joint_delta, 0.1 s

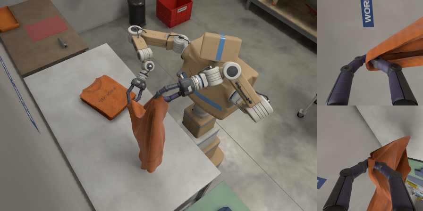R joints 92 56 -87 137 -50 -44 2, 471 -181 352, 80 37 -48, -60 60 -54, 0, tips 0 -5 148, 0 7 144. L joints 142 27 -79 86 -72 -15 138, 518 139 772, 94 -28 -17, -16 5 -99, 0, tips 0 4 145, 0 -7 148. Torso joints 586. Base. Camera 888 606 1558, -36 -45 -82, -80 60 3

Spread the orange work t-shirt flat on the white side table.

R588508513495393596531501t500537474i500459469 L501526496529493507509500t500469478i500547460 T501 B500500500
